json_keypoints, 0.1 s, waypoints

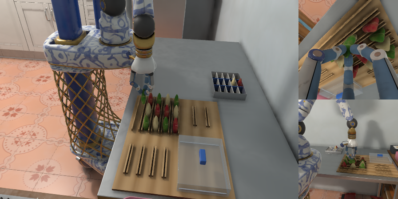R 244 -302 119, 1 -1 -100, 94 33 0, 9, tips 0 -13 146, 11 6 147, -11 7 146. Base. Camera 354 -1044 629, -10 80 -60, 99 13 2
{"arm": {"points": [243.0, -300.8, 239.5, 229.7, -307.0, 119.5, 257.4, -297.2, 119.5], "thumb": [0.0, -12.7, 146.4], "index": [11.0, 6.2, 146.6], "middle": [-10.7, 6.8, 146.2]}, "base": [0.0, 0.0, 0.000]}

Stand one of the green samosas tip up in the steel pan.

{"arm": {"points": [313.4, -270.8, 249.2, 304.5, -275.1, 129.2, 323.4, -268.3, 129.2], "thumb": [0.0, -8.9, 144.6], "index": [7.0, 3.5, 144.7], "middle": [-6.8, 4.2, 144.2]}, "base": [0.1, 0.3, 0.000]}
